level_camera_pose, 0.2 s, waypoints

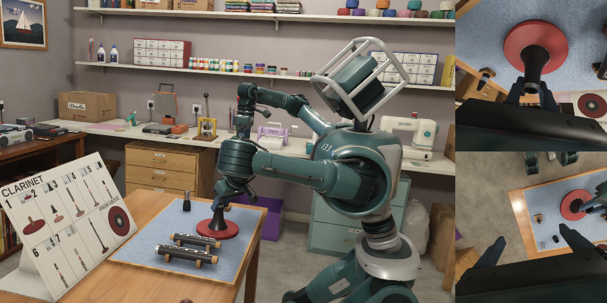R 82 309 1405, 0 100 0, -24 0 -97, 110. L -1 485 1202, -36 84 39, -75 -1 -66, 32. Base. Camera 586, 1 23 97, 100 -6 0
R520577601500600500476500403110 L500621551464584539425499434032 B500500500

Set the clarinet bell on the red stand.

L500621551464584539425499434051
